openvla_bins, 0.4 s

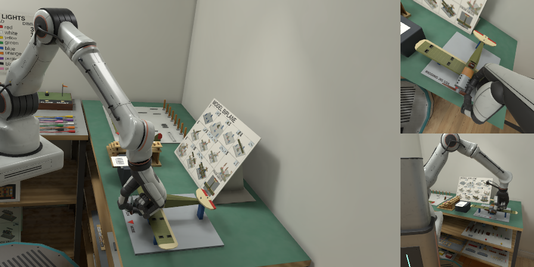R -214 243 1248, -57 77 30, 78 39 48, 0, tips 25 57 152, 27 76 157, 9 64 89, -14 61 79, -31 60 72. Base. Camera 793, 16 -91 -38

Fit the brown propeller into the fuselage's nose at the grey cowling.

123 128 126 128 128 128 0 128 128 128 128 128 128 128 128 128 128 128 128 128 128 128 128 128 128
